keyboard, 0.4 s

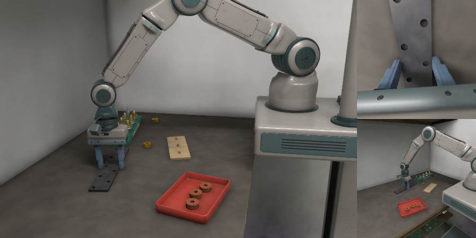R -218 438 924, 0 100 1, -100 0 6, 53. Base. Camera 1252, -1 31 95, 100 3 0

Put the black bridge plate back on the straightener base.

> d1 r37 w1 x10
